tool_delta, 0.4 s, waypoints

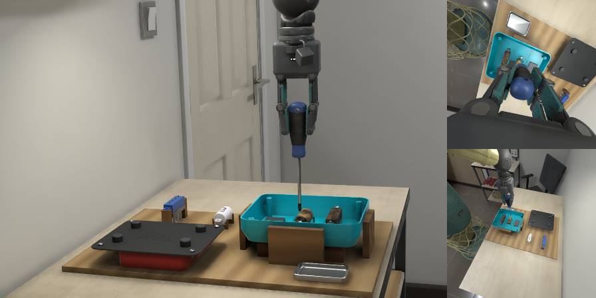R 126 228 1301, 0 100 0, -98 0 20, 31. Base. Camera 1339, -1 20 98, 100 4 0

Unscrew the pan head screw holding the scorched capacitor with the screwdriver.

R499499516500500500469 B501500500
